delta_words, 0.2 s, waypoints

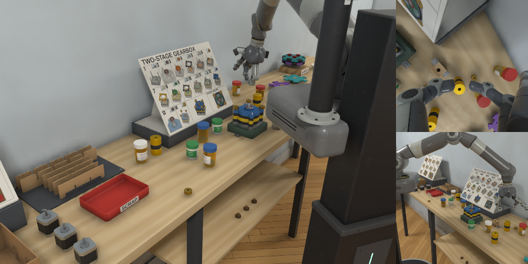R 240 514 1600, -13 99 10, -18 -12 98, 27, tips 0 -26 158, 30 125 157, 0 24 160, -30 124 157. Base. Camera 647, 1 44 90, 100 -1 0

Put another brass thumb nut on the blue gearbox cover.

R right 8 away 22 tipaway 4 ccw 18 tipright 2 open 1t500500500i500500500m500500500r500500500 B500500500
